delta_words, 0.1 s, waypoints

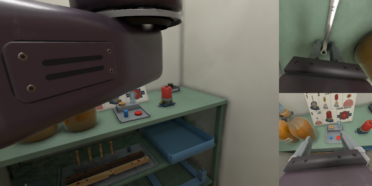R -50 42 639, -39 58 72, 88 0 48, 90. L -602 347 787, 0 100 0, 54 0 -84, 31. Base. Camera 361, -2 28 96, 100 6 0

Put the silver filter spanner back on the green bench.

R right 0 tipaway 0 L up 18 away 1 tipaway 0 B499500500
